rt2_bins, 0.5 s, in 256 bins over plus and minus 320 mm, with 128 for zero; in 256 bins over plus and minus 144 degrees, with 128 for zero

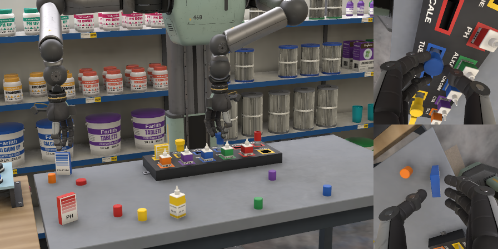R 276 -615 108, 1 -1 -100, -91 42 -1, 29, tips 0 -24 145, 23 23 147, 0 23 147, -23 23 146. L 350 -71 102, 0 -1 -100, 97 25 0, 28, tips 0 20 144, 23 -17 146, 0 -26 147, -23 -13 144. Base. Camera 2028 -773 608, -91 32 -25, 33 94 -3

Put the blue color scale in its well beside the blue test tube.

0 128 128 110 128 128 128 214 128 130 128 128 126 128 128 126 128 128 126 128 128 128 129 128 128 128 225 128 130 129 128 127 128 128 128 128 128 127 128 128 128 128
